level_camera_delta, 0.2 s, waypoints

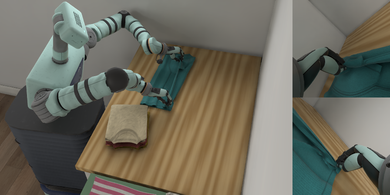R 13 1181 1092, 33 94 -7, 92 -34 -20, 0, tips 11 38 103, 19 43 105, 5 46 105. L 93 1167 1385, 32 94 11, -89 34 -31, 0, tips 12 -35 103, 17 -47 105, 4 -46 105. Base. Camera 1211, -5 72 69, 100 7 0

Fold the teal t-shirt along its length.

R501501499500500502500t505527483i497480488m499488494 L500502500500500503500t505472484i499522488m500511494 B500500500
